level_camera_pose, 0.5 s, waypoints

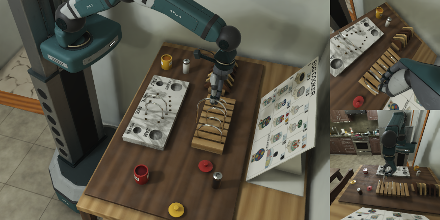R 162 863 845, -19 80 -57, 25 60 76, 2, tips 15 37 124, 21 54 125, 4 54 125. Base. Camera 1066, 0 73 68, 100 0 0
R541716461481580443525560576002t500500500i500500500m500500500 B500500500

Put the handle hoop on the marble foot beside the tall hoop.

R528696471480580443527560575001t500501500i500499500m500500499
